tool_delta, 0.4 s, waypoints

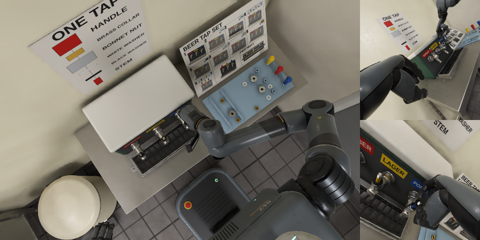R 31 1111 214, 0 100 0, -58 -1 82, 7, tips 17 29 108, 25 60 109, 6 44 68, -13 41 60. L -259 1130 -201, 6 84 53, -6 54 -84, 22, tips 17 -27 123, 25 -66 124, 6 -66 125, -14 -66 121. Base. Camera 2107, 0 98 19, 100 0 0

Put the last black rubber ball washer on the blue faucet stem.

R500500520500500500497t500501500i500498499m500500499r500500500 L500500500500500500501t500501500i500500500m500500500r500500500 B500500500
